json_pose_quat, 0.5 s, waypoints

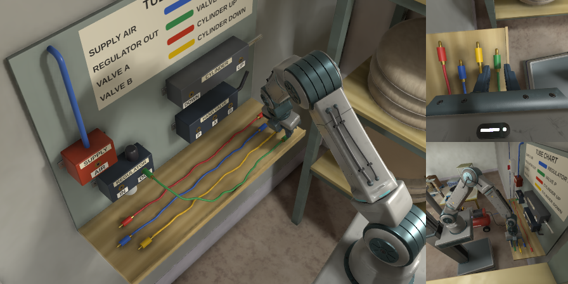R 492 -293 51, -4 -32 -95, -99 12 0, 25. Base. Camera 51 673 1179, 40 -53 -75, -81 -59 -1
{"arm": {"position": [0.492, -0.293, 0.051], "rotation": [0.123, 0.655, -0.737, 0.111], "gripper": 0.025}, "base": [0.000, 0.000, 0.000]}

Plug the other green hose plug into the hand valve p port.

{"arm": {"position": [0.488, -0.304, 0.049], "rotation": [0.125, 0.643, -0.748, 0.110]}, "base": [0.000, 0.000, 0.001]}
